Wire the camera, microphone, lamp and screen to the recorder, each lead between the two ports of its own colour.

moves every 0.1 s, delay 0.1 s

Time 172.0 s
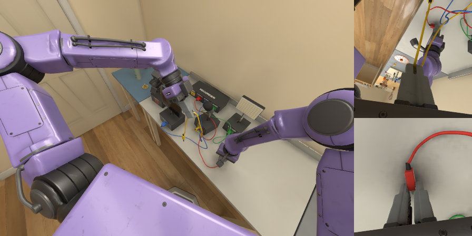C554 R565677304500600499417500556011e572542278 L516593317547576456552515584003e413538311

hold
hold
hold
hold
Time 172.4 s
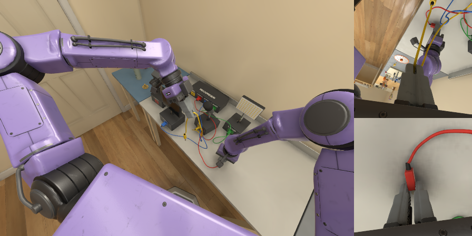C554 R565678304500600500417500556011e571543278 L516593317547576456552515584003e413538311

hold
hold
hold
hold
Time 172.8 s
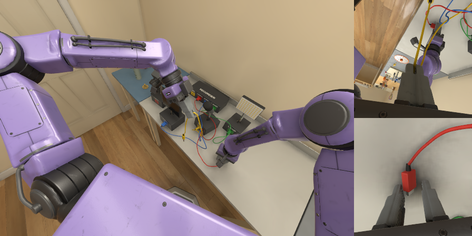C554 R565678304500600500417500556030e571543278 L516593317547576456552515584003e413538311

hold
hold
hold
hold
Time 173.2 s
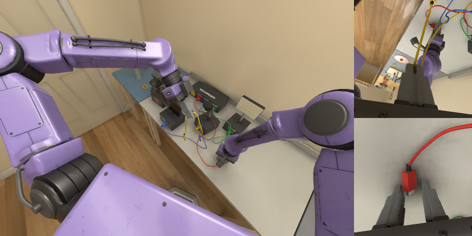C554 R565678304500600500417500556030e571543278 L516593317547576456552515584003e413538311

hold
hold
hold
hold
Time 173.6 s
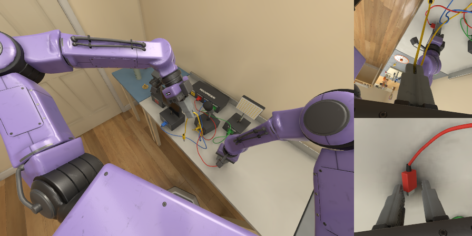C554 R565678304500600500417500556030e571543278 L516593317547576456552515584003e413538311

hold
hold
R499488500
R499477500501499501500
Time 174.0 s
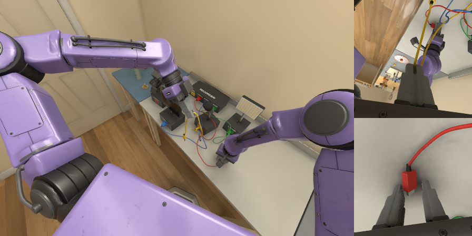C554 R565678304500600500417500556030e571543278 L516593317547576456552515584003e413538311

R495471502503493504500
R491475503506487507510
R485481506509483508500
R480485508511481509500
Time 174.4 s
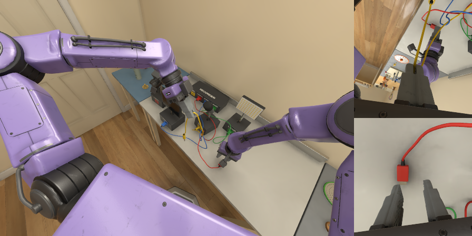C554 R562669305494600506411492545040e577536273 L516593317548576456552515584003e413538312

R476487509511481509500
R475487509512481508500
R475485508513481508500
R477484507513481507500
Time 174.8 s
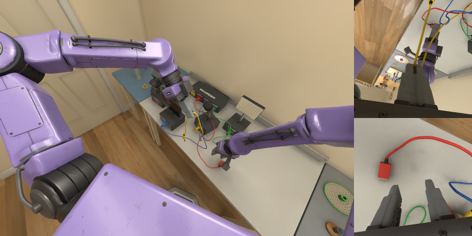C554 R555665308483597515405480525040e581535270 L516593317547576456552515584003e413538311

R478482506514482507500
R480481506514482506500
R480479505515482506500
R481478505515483505500
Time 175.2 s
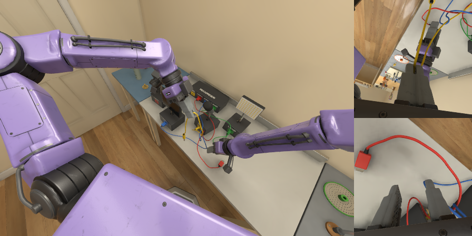C554 R548659310471592526405470500040e585533267 L516593317547576456552515584003e413538311

R482477505516483505500
R483477504516483504500e505492489
R483476504517484504500e502491490
R483476503518484504500e498490491
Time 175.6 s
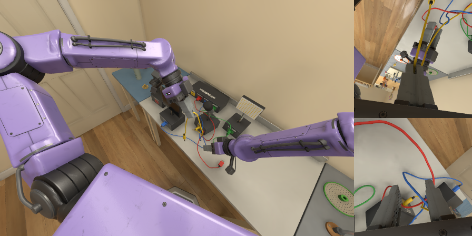C554 R542651311460585535409468475040e589530263 L516593317547576456552515584003e413538311

R483476503518485503500
R484476503518485503500
R485475503519486502500
R485475503519486502500
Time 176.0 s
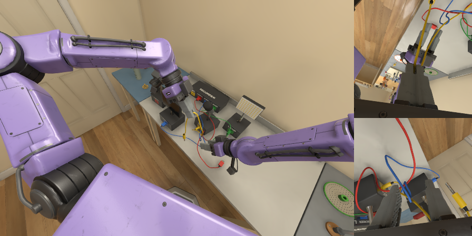C554 R536642312450575544416472453040e588526260 L516592317547576456552515584003e413538311

R485475502520487501500
R485475502520487501500
R485475501521488501500
R485476502521489501500
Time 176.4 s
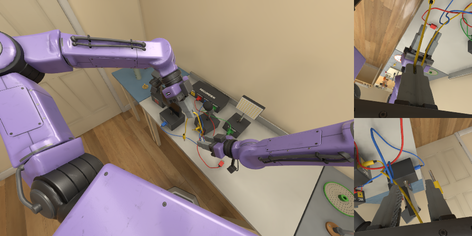C554 R530633313441561553427486433040e586523258 L516592317547576456552515584003e413538311

R484484505518491500500
R484492509514493500500
R488499508509496500500
hold
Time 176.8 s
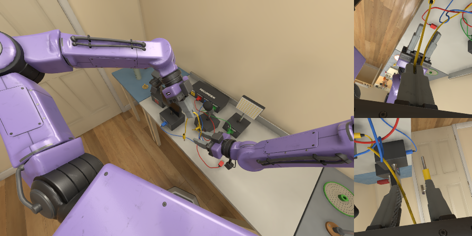C554 R526629315436552557433498426040e584523259 L516592317547576456552515584003e413538312

R498500501
hold
hold
hold
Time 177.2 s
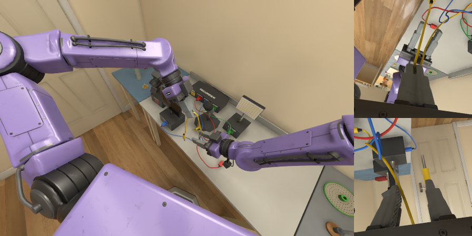C554 R525629316435550558433500425040e583524260 L516592317547576456552515584003e413538311

hold
hold
hold
hold
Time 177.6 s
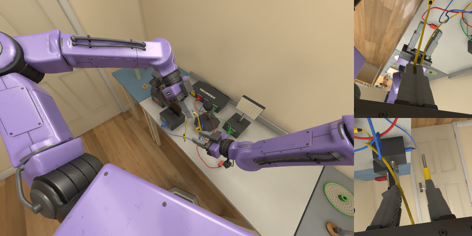C554 R525629316435550558433500425040e583524260 L516592317547576456552515584003e413538311

R492500498498500497490
R483500497497500494500
R475500496496499492500
R473501496495500492500
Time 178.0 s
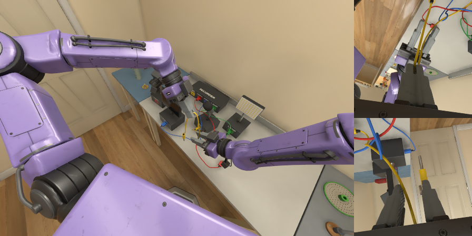C554 R521629315437554557433501425030e579523260 L516592317547576456552516584003e412538311

R475507502496500494500
R478513509
R483516513
R488513512
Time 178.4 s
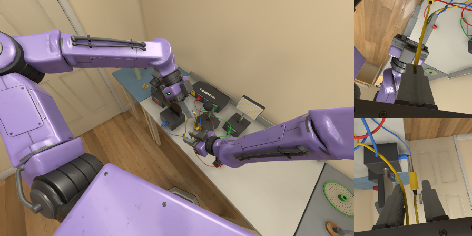C554 R513632316441560554434502425030e568521261 L516592317547576456552515584003e413538312

R493508507
hold
hold
R500500500501500500470
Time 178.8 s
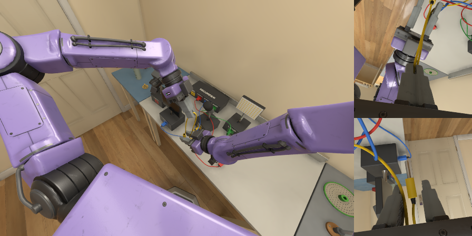C554 R511634319441560554434502425030e565524264 L516592317547576456552515584003e413538311

R500500500
hold
hold
hold
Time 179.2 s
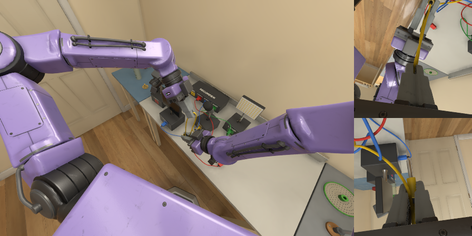C554 R510634319441560555434503425013e564524265 L516593317547576456552515584003e413538311

hold
R500500500500500500513
R500500500
hold
hold
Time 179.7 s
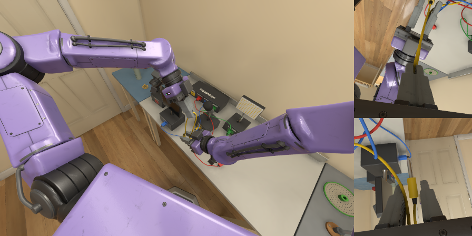C554 R510634319441560555434503425026e564524265 L516592317547576456552515584003e413538311

R503496497
R509491492
R515485486
R520481482
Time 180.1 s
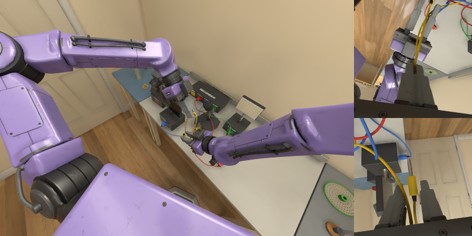C554 R513632317441560555434503425026e567522262 L516592317548576456552515584003e413538311

R517482481
R509487484
R501493489
hold
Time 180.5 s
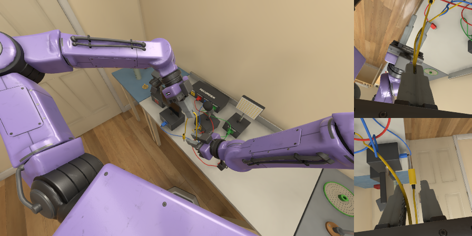C554 R517627312441560555434503425026e571518257 L516592317547576456552515584003e412538312

R498499498
hold
hold
hold
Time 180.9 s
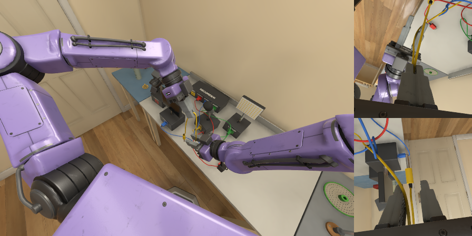C554 R516627311441560554434503425026e571517255 L516592317547576456552515584003e413538311

hold
hold
hold
hold
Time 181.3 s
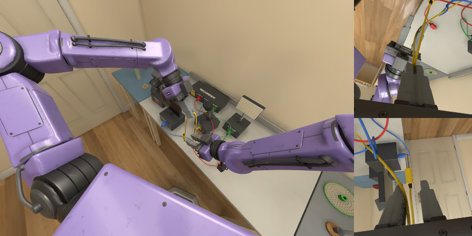C554 R516627311441560554434503425026e571517255 L516592317547576456552515584003e413538311

hold
hold
hold
hold
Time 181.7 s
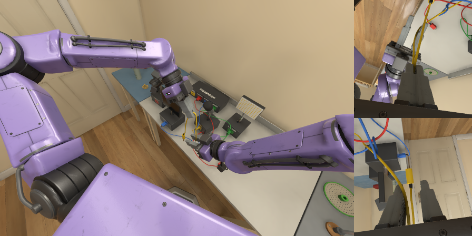C554 R516627311441560554434503425026e570517255 L516592317547576456552515584003e413538311

hold
hold
hold
hold
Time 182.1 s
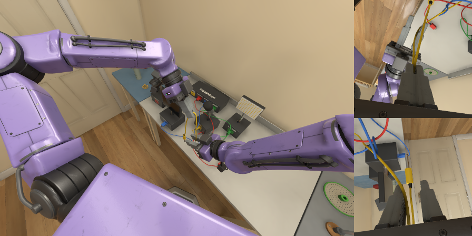C554 R516627311441560554434503425026e571517255 L516592317547576456552515584003e413538311

hold
hold
hold
hold
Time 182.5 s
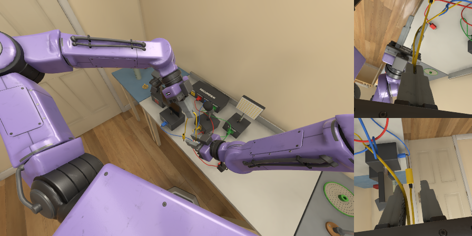C554 R516627311441560554434503425026e570517255 L516592317547576456552515584003e413538311

hold
hold
hold
hold
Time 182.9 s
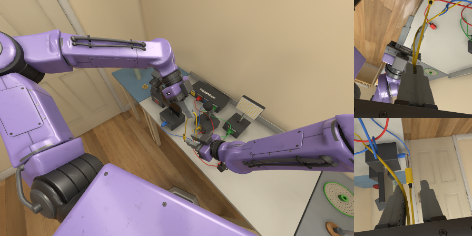C554 R516627311441560554434503425026e570517255 L516592317547576456552515584003e413538311

hold
hold
hold
R501500501
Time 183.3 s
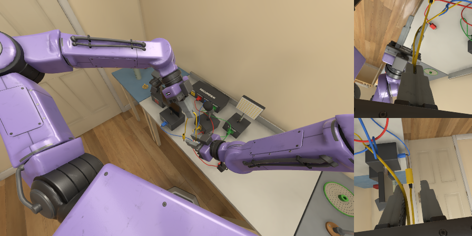C554 R516627311441560554434503425026e570517255 L516592317547576456552515584003e413538311

R508500506
R517500512
R527500515
R533500513
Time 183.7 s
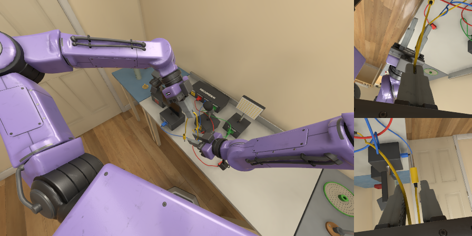C554 R520627313441560554434503425026e574518256 L516592317548576456552515584003e413538311

R535500503
R531499492
R517500480
R501500475
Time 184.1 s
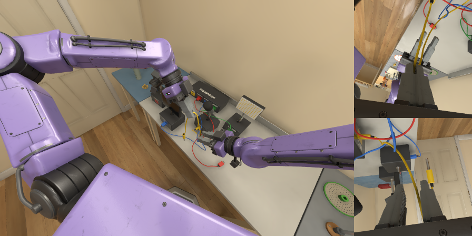C554 R531627313441559555434503425026e587519252 L516592317547576456552516584003e412538311

R485500475
R477500479
R480500487
hold
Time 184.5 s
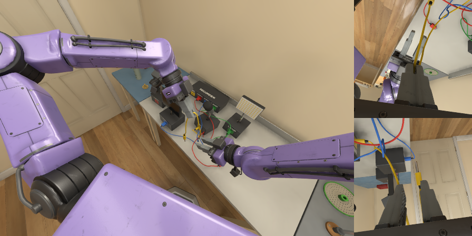C554 R526627305441560555434503425026e580517251 L516592317547576456552515584003e413538311

R497500498
hold
hold
hold
